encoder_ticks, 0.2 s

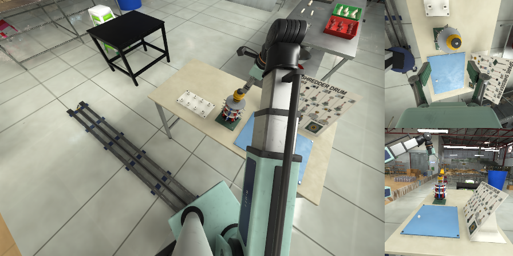R joints -50 119 83 83 1 -102 119, 439 473 387, 18 23 -96, 91 34 25, 80. Torso joints 668. Base. Camera -10 226 783, 26 42 -87, 85 -53 0
1475,3403,83,83,2054,885,3404,80,668,0,0,2048

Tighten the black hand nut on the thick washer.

1475,3428,69,69,2057,913,3410,80,668,0,0,2048
